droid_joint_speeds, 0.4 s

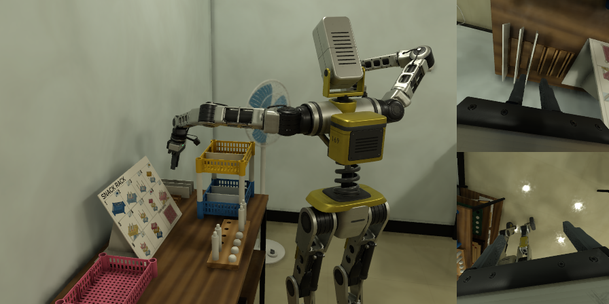R joints -21 133 29 113 -53 77 -143, 378 -277 388, 0 0 -100, 0 -100 0, 110. L joints 94 57 -120 53 -81 64 -125, 516 552 172, 10 16 -98, -86 51 0, 27. Torso joints 470. Base. Camera -1363 930 867, 90 -31 -32, -32 -95 -1

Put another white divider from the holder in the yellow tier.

[0.00, 0.00, 0.00, 0.00, 0.00, 0.00, 0.00, 0.00, -0.45, -0.25, 0.09, -0.40, 0.16, -0.27, -0.12, 0.76, 0.000, 0.000, 0.000, 0.000]
